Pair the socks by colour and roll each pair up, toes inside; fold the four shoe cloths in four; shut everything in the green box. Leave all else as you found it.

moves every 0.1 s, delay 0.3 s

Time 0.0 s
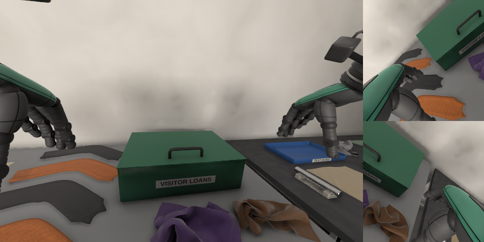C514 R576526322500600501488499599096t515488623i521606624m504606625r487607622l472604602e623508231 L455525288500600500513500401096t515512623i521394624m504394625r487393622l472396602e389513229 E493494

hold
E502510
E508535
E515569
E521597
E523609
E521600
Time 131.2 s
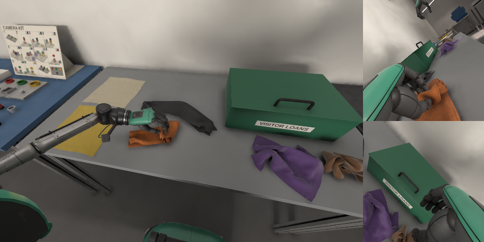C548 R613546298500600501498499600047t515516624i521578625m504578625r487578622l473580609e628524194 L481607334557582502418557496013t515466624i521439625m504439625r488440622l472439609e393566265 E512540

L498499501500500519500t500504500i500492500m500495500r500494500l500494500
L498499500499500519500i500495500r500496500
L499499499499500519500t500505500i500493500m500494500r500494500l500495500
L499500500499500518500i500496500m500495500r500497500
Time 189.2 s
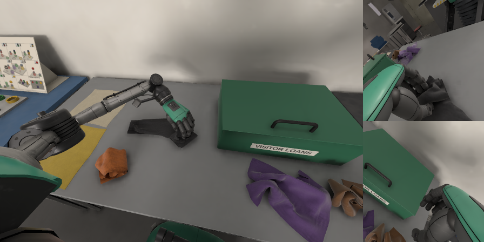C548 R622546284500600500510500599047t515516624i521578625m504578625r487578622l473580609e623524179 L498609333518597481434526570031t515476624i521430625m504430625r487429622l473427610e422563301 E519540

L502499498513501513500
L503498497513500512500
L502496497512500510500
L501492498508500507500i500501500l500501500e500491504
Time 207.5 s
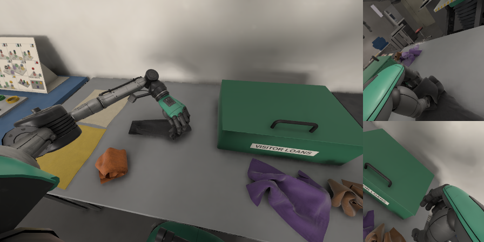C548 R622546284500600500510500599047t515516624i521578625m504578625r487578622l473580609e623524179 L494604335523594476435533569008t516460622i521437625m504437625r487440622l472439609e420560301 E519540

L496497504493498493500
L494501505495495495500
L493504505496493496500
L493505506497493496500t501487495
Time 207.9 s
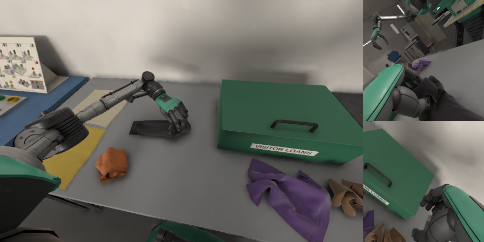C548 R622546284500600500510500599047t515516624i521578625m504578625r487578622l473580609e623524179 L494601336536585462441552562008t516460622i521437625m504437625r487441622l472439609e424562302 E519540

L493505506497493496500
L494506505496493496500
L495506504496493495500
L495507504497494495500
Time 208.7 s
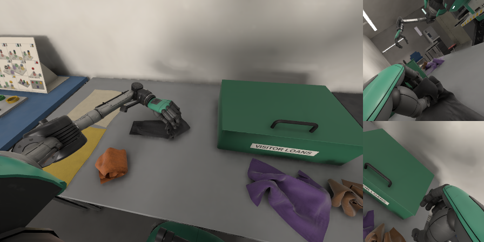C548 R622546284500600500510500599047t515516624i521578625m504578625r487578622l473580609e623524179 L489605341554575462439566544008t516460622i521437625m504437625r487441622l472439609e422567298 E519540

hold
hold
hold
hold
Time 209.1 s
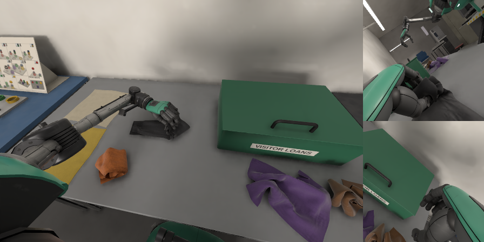C548 R622546284500600500510500599047t515516624i521578625m504578625r487578622l473580609e623524179 L488607341558573463438569539008t516460622i521437625m504437625r487441622l472439609e421568297 E519540

L499501501t501489496i499510497r501500500
L498502502502500502500t500498499i499505499m501501499r500498500l500497500
L498502501505500507500t500508502i500499500m500498500r500494500l500493500
L498502501507500512500t499511502i500498500e488489501
L498501501509500514500t500514502i500494500m500495501r500492499l500493500
L498500501510500515500t500509501i500497500m500498500r500497500l500498500
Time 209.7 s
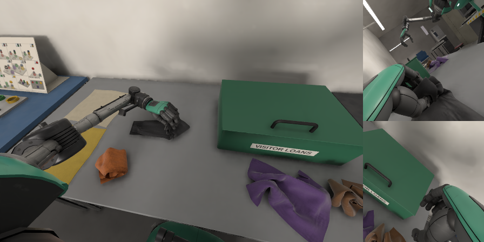C548 R622546284500600500510500599047t515516624i521578625m504578625r487578622l473580609e623524179 L488607342556575465437566540010t515461623i521437625m504437625r487439622l472438609e420567297 E519540

L498500501510500515500t500507500i500494500m500495500r500494500l500494500
L498500501510500516500t500501500i500499500m500499500r500499500l500498500
L498499501510500516500t500506500i500495500m500494500r500494500l500494500
L498499501510500515500t500504500i500498500m500498500r500498500l500498500
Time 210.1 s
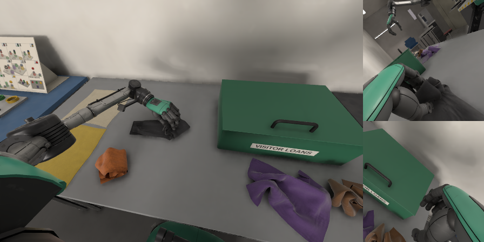C548 R622546284500600500510500599047t515516624i521578625m504578625r487578622l473580609e623524179 L486609343538589476425545548027t515475625i521432625m504433625r487432622l472431609e414562297 E519540

L499499501510500515500t500506500i500494500m500494500r500494500l500494500
L500498501510500515500t500501500i500498500m500498500r500498500l501498500
L500498500510501516500t500504500i500495500m500495500r500495500l501495500e498488504
L501498499510501516500i500497500
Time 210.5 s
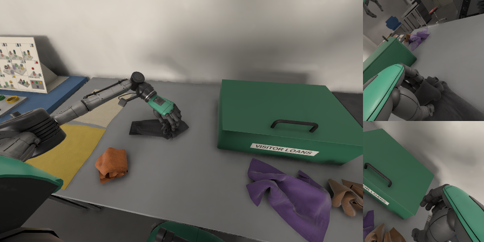C548 R622546284500600500510500599047t515516624i521578625m504578625r487578622l473580609e623524179 L485609343516598490417519552036t515479624i521428625m504428625r487428622l472426609e412558297 E519540

L502497498510500514500
L503495498509500513500t500501500
L503491499506500509500
L502487499503500506500i500501500
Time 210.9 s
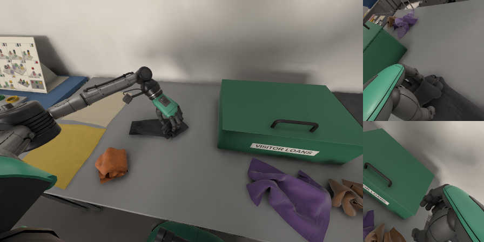C548 R622546284500600500510500599047t515516624i521578625m504578625r487578622l473580609e623524179 L484608344495600503416495554044t515483624i521423625m504423625r487423622l473421609e411554299 E519540

L502484499502500504500m500501500r501500500
L502483498502500503500t500499500m501500500r500502500l500502500
L502483499503500503500m500501500r500501500l500501500
L503484498503500504500
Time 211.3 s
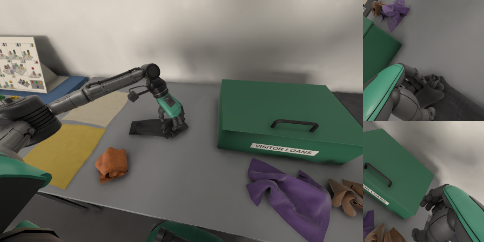C548 R622546284500600500510500599047t515516624i521578625m504578625r487578622l473580609e623524179 L485605344481597512418477552046t515484624i521423625m504423625r487422622l473420609e412551301 E519540

L510490494503500505500l500499500
L516496490503500505500m500499500r500499500
L519500488503500505500m500499500
L519500487503500506500t500501500i500499500
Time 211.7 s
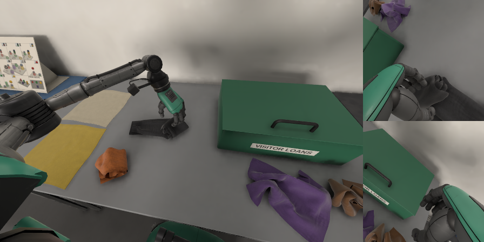C548 R622546284500600500510500599047t515516624i521578625m504578625r487578622l473580609e623524179 L486597343475595517419470551044t515483624i521423625m504424625r487423622l473421609e414549302 E519540

L518500487504500506500e515498508
L517500489504500505500e514497507
L511500493
hold
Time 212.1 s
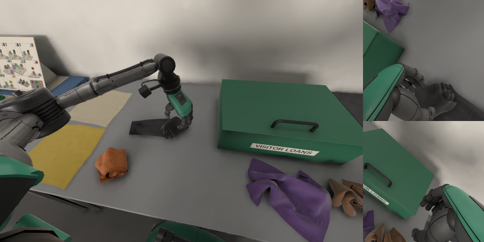C548 R622546284500600500510500599047t515516624i521578625m504578625r487578622l473580609e623524179 L492597338468592520422462549045t515483624i521423625m504423625r487423622l473421609e419550305 E519540

hold
hold
hold
L499506500501502502500t500501500i500499500m500499500r500498500l500498500
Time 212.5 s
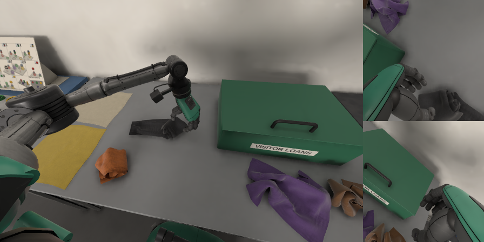C548 R622546284500600500510500599047t515516624i521578625m504578625r487578622l473580609e623524179 L497597336463590523424457548046t515484624i521423625m504423625r487423622l473421609e422549307 E519540

L498513501502504504500t500503500i500498500m500497500r500497500l500497500
L498516501503505504500i500498500
L498516501503505504500i500498500r500498500l500498500
L498516500503505503500t500502500i500498500m500498500r500498500l500498500
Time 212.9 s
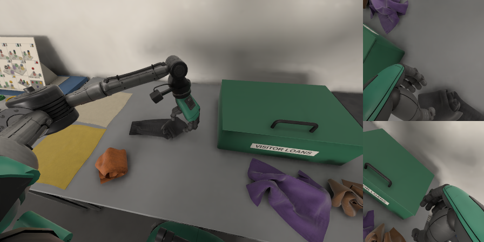C548 R622546284500600500510500599047t515516624i521578625m504578625r487578622l473580609e623524179 L497598336463590524425456549046t515484624i521422625m504423625r487422622l473420609e422549307 E519540

L498515500502504502500t500499500i500501500m500501500r500501500l500501500
L497511501498502497500t500499500i500501500r500501500l500501500
L497507502493501491500t500497500i500503500m500503500r500503500
L497505503490500488500t501496500m500501500r500506500l500506500
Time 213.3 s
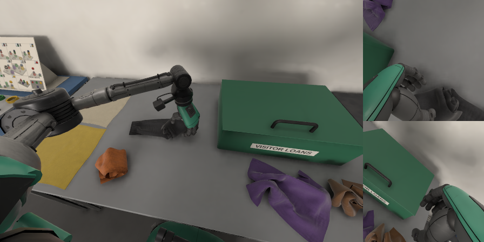C548 R622546284500600500510500599047t515516624i521578625m504578625r487578622l473580609e623524179 L496606336460586531432449552052t515487624i521420625m504419625r487419622l473417609e424552306 E519540

L497505502490500488500t501490499i500504500m500502500
L496505502490500488500t500499500i500501500m500501500r500503500l500503500
L497506502491500489500t500494500i500504500m500503500r500504500l500504500
L497504502t499500500i500502500r500501500l500501500
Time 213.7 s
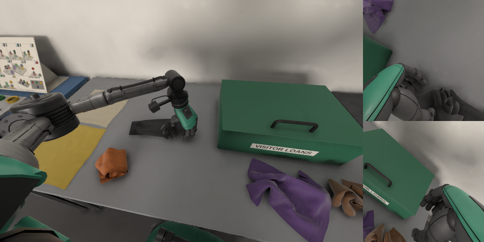C548 R622546284500600500510500599047t515516624i521578625m504578625r487578622l473580609e623524179 L495609337469592524428461557047t515484624i521422625m504422625r487422622l473419609e421553305 E519540

L498502502500500500500t500498500i500501500m500501500r500503500l500503500
L498502501503500503500t501492499i500504500m500503500r500503500l500503500
L498502501503500504500t501488498i500506499m500503499
L497502502503500504500t501483496i500510498m500505499r500503500l500503500
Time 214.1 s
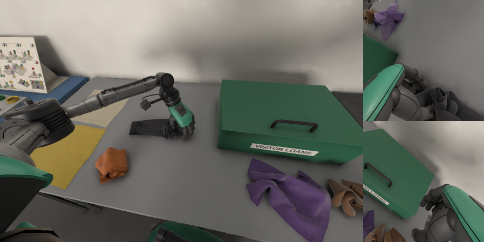C548 R622546284500600500510500599047t515516624i521578625m504578625r487578622l473580609e623524179 L495611338483598513423479560039t515479624i521426625m504424625r487427622l473425609e418555303 E519540

L498502502503500504500t501483495i500510498m500506499r500503500l500503500
L499501501503500504500r500503500l500504500
L499500501503500504500t501492498i500505499m500505499r500504500l500504500
L498500501503500503500i500504500m500504500r500504500l500504500
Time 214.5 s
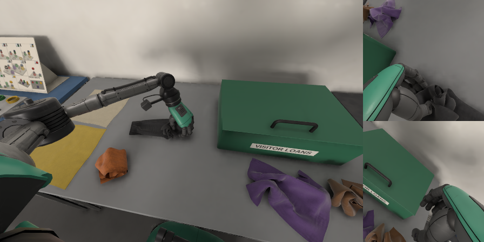C548 R622546284500600500511500599047t515516624i521578625m504578625r487578622l473580609e623524179 L494611338479596517424473559024t516469623i521432624m504428624r487430622l472428609e418555303 E519540

L498500501502500503500t500496500i500504500m500504500r500504500l500503500
L498500501i499504499m500503500r500503500l500503500
L498499501500500500500t500495499i499505499m500504500r500504500l500504500
L498499501499500498500i500506499
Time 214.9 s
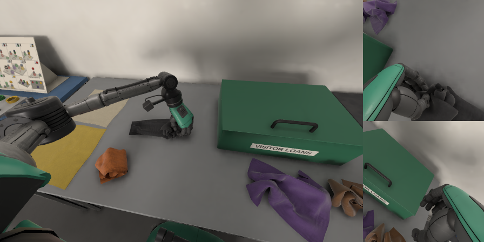C548 R622546284500600500510500599047t515516624i521578625m504578625r487578622l473580609e623524179 L493611339474594521426466558005t516457619i521440623m504434624r487435622l472433610e419554303 E519540

Lt501494498m500503499r500503500l500503500
L499499501499500499500t501494498i500507498m500503499r500503500l500502500
L499499501499500499500t501493498m500503499l500502500
L500500500499500499500i499507498
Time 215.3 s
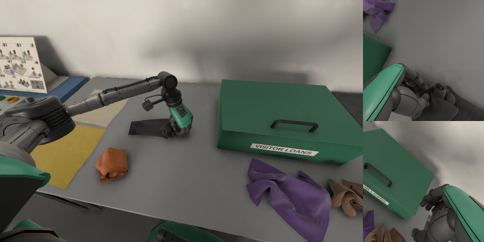C548 R622546284500600500510500599047t515516624i521578625m504578625r487578622l473580609e623524179 L492611339473594521426466558002t516456620i521441624m504438624r487439622l472437610e419554303 E519540

L500500500i499508498m500503500r500501500l500502500
Lt500492497r500501500
Li500509497m500503499r500502500
Lt501491497i500509497m501504499l500502500
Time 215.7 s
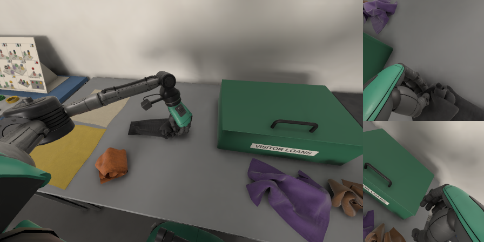C548 R622546284500600500510500599047t515516624i521578625m504578625r487578622l473580609e623524179 L492611339475595520425468559001t517456621i521441625m504439624r487442622l472440610e418554303 E519540

Lr500502500
hold
Lt500490496i499510496
Lr500501500l501501500
Lm500504498
Li500511497
Lt501490496
hold
Lm500504499r500501500
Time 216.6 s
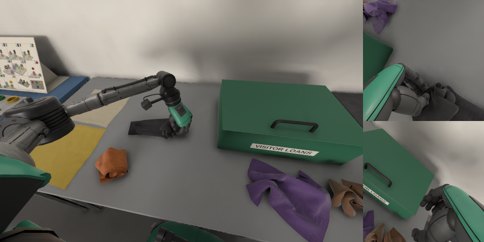C548 R622546284500600500510500599047t515516624i521578625m504578625r487578622l473580609e623524179 L492611340475595520425468559000t516455621i521441625m504441624r487445622l473444610e418554303 E519540

Ll500501500
L499497500499498496500i499511496
L497493501497496492500t501489496
L495490502495494489500
L495490503495494488500
L494490503496494488500t501488495i500512496m500504498r500501500
